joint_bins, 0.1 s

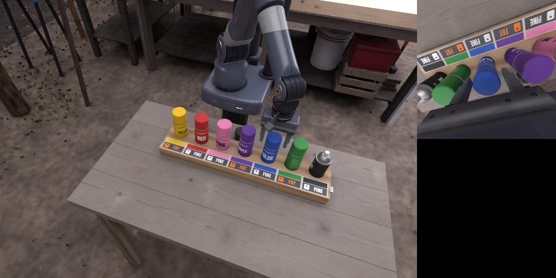R joints -39 32 95 0 53 39, 384 265 142, 0 0 -100, 1 -100 0, 70. Torso joints 553. Base. Camera 1019 262 820, -62 -23 -75, -37 93 2

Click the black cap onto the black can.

128 126 127 128 131 128 172 128 128 128 128
